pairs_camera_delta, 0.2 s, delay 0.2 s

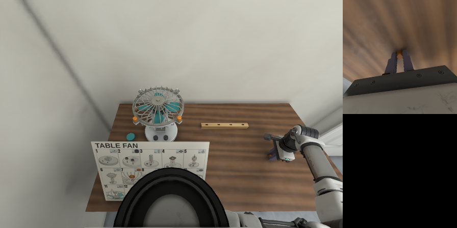R 516 220 702, 0 62 78, 26 -75 60, 17. Base. Head 0 52. Camera 701, 0 -62 -78

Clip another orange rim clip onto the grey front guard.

position x=-21 y=-28 z=-23 rotation rx=+0.0 ry=+0.3 rz=+0.4 grip=-17 | base forward=+0 left=+0 turn_left=+0.0 | head pan=-0.1 tilt=-0.1
